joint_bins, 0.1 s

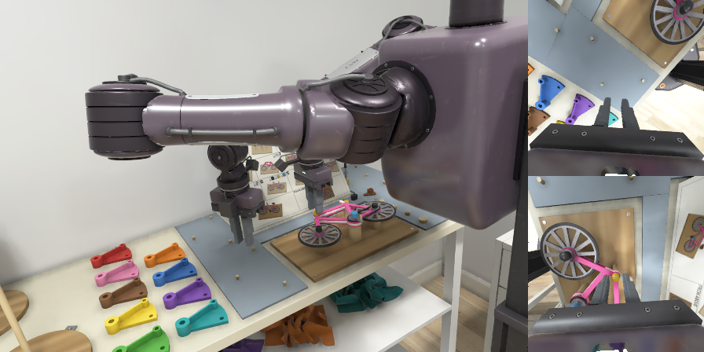R joints 101 3 -115 88 -66 12 88, 453 30 894, 0 0 -100, 100 -5 0, 23. L joints 112 65 -121 122 -76 2 82, 390 281 930, 0 0 -100, -89 -45 0, 19. Torso joints 738. Base. Camera -305 587 1376, 81 -44 -37, -52 -84 -13

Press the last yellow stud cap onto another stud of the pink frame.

132 135 126 131 129 131 124 54 128 128 128 128 128 128 128 44 128 128 128 128
